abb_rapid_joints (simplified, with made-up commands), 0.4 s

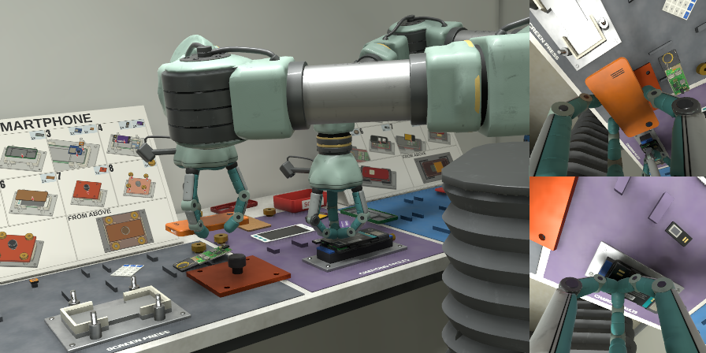R joints 97 23 -109 110 -115 87 -3, 443 -72 44, 0 0 -100, -45 -89 0, 0, tips 0 -7 133, 6 3 134, -7 4 133. L joints 88 26 -83 83 -132 117 -9, 562 130 111, 0 0 -100, 89 -45 0, 55, tips 0 47 148, 23 -20 146, -21 -20 147. Torso joints 329. Base. Camera -11 897 379, 51 -83 -20, -86 -51 -5
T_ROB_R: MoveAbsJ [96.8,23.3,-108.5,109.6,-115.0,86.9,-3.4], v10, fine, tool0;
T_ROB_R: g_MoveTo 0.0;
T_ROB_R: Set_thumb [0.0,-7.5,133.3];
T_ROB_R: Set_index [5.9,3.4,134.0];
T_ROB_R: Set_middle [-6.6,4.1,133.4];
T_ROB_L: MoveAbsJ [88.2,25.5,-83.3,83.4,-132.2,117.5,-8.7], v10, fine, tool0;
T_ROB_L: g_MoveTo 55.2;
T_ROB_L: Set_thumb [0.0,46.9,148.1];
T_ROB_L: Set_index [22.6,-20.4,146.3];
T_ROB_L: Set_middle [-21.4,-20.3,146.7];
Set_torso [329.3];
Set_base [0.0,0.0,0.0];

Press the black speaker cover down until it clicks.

T_ROB_R: MoveAbsJ [96.0,23.0,-108.8,109.1,-115.6,86.4,-3.2], v20, fine, tool0;
T_ROB_R: Set_thumb [0.0,-3.6,131.0];
T_ROB_R: Set_index [1.4,0.9,130.3];
T_ROB_R: Set_middle [-2.1,1.2,129.9];
T_ROB_L: g_MoveTo 40.6;
T_ROB_L: Set_thumb [0.0,12.6,139.1];
T_ROB_L: Set_index [13.2,3.3,138.6];
T_ROB_L: Set_middle [-12.1,4.4,138.8];
Set_base [-0.1,0.1,0.0];
